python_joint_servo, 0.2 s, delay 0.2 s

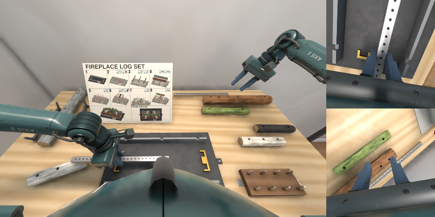R joints 85 49 -77 57 -75 88 27, 580 -349 193, 7 41 -91, 30 86 41, 40. L joints 95 54 -119 138 -107 62 -5, 289 159 70, 1 -16 -99, -100 -1 -1, 19. Torso joints 395. Base. Head 0 46. Camera 110 0 524, 70 0 -72, 0 -100 0
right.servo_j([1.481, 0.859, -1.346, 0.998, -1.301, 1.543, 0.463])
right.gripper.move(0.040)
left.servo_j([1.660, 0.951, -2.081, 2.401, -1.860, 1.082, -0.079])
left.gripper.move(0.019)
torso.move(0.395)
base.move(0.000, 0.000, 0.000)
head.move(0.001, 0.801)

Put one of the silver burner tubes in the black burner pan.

right.servo_j([1.477, 0.861, -1.346, 1.000, -1.300, 1.538, 0.462])
left.servo_j([1.572, 0.535, -1.961, 2.170, -1.827, 1.087, 0.118])
left.gripper.move(0.000)
torso.move(0.398)
head.move(-0.001, 0.800)
